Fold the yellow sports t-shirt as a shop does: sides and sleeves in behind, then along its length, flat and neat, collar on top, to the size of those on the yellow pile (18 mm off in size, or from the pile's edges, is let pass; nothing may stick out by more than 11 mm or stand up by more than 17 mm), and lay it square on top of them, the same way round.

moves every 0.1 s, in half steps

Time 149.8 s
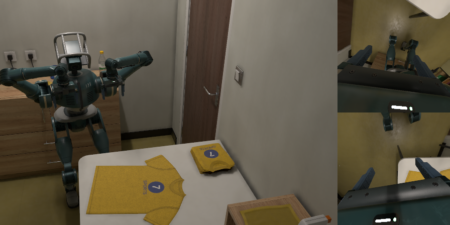C530 R359745683500600499590501543110e286703682 L421749719500600499409500458110e467708777

hold
R500496500 L500496500
R500484500e500484500 L500484500e500484500
R500466500e500466500 L500466500e500466500
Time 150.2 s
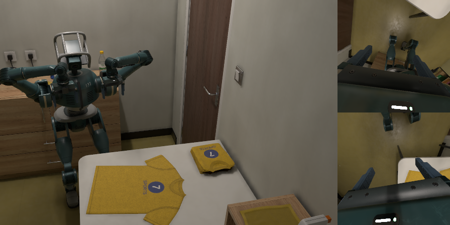C530 R359742683499600499590501543110e286702682 L421747718500600500409500458110e467707777

R500452500e500454500 L500452500e500454500
R500446500e501452502 L500446500e497452500
R500448500e501454502 L500448500e497454500
R500456500e500458500 L500456500e500458500
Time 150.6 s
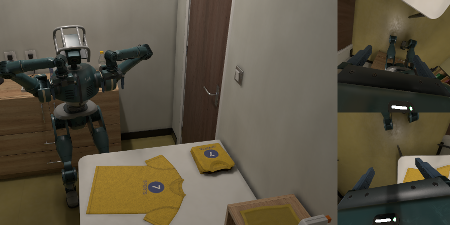C530 R359731683500600499590501543110e286692682 L421736719500600499409500458110e467697777

R500460500e500458500 L500460500e500458500
R500462500e500458500 L500462500e500460500
R500462500e500460500 L500460500e500460500
R500462500e499460498 L500460500e502460499
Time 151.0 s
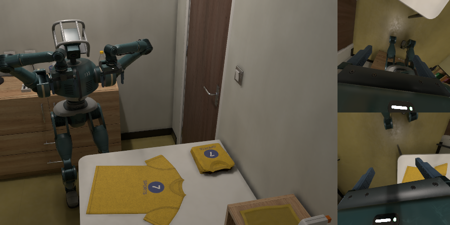C530 R359723683499600499590501543110e286683683 L421727719500600499409500458110e467688777

R500470500e497460497 L500470500e503460500
R500484500e499476498 L500486500e503476500
hold
hold
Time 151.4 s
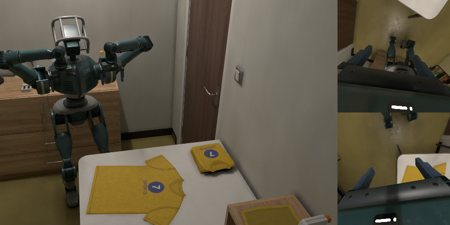C530 R359720683499600499590501543110e285678682 L421725719500600499409500458110e467683777

hold
hold
hold
B501502499
B504505498
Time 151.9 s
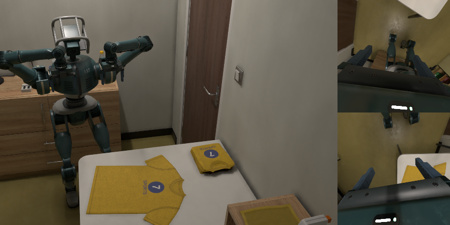C530 R359720683500600499590501543110e286678682 L421725718500600499409500458110e468683776

B508509496
B512514495
B516518493
B519522492
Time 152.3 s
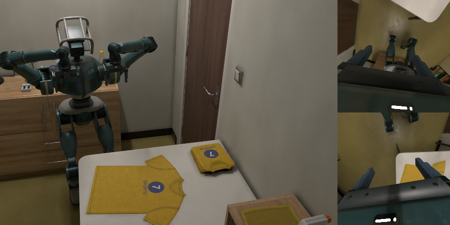C530 R366720680500600499591501542110e291678681 L429724715500600499409500460110e475683773

B522525490
B525528489
B527531488
B529534487
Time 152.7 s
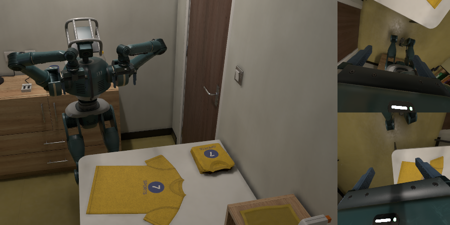C530 R379720675500600499592501539110e304678679 L443725708500600499407500463110e490683764

B531535486
B533537485
B533538485
B533539485
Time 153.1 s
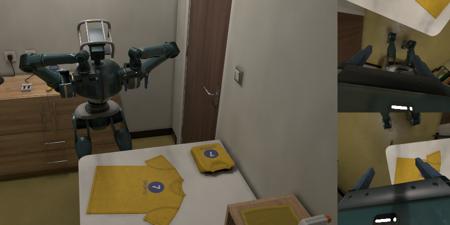C530 R395720668499600499594501534110e320678675 L460725698500600499406500467110e509683753

B533538485
B533538485
B532536485
B531535486
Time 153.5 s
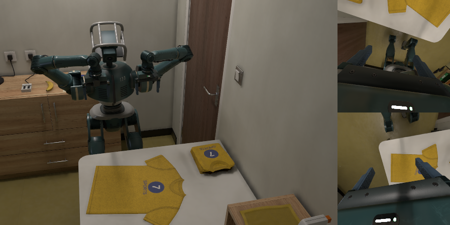C530 R411720660499600499595501530110e336678671 L477725687500600499404500471110e529683740

B529533487
B527531488
B524528489
B521525490
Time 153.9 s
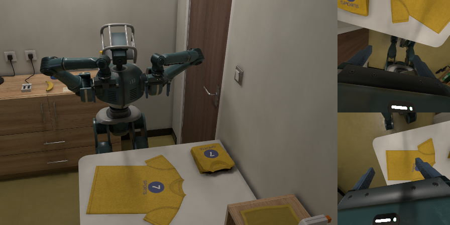C530 R423720653499600499596501527110e349678666 L491725678500600500403500474110e545683728

B518521491
B515518493
B512514495
B509509497
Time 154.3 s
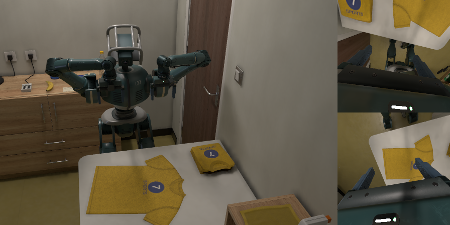C530 R430720650499600499597501525110e357678664 L498725673500600500403499476110e554683721

B504505498
hold
hold
hold
